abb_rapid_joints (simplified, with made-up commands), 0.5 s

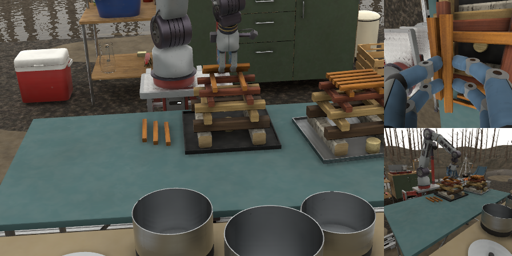R joints -22 13 116 9 73 18, 617 172 223, -40 0 -92, 92 -1 -40, 10, tips 18 -13 146, 18 13 146, -18 13 146, -18 -13 146. Torso joints 357. Base. Camera 2272 9 820, -90 2 -44, 5 100 -4
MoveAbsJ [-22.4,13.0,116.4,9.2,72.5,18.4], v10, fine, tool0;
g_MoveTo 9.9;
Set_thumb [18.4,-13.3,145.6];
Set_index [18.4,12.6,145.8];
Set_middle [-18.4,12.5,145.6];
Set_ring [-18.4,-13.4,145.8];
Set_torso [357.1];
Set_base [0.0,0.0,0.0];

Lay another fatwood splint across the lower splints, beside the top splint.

MoveAbsJ [-22.3,14.1,117.4,9.3,70.4,17.5], v30, fine, tool0;
g_MoveTo 0.0;
Set_thumb [18.3,-8.3,143.6];
Set_index [18.4,5.1,143.3];
Set_middle [-18.4,5.5,143.1];
Set_ring [-18.4,-5.9,143.3];
Set_base [0.0,0.2,0.0];
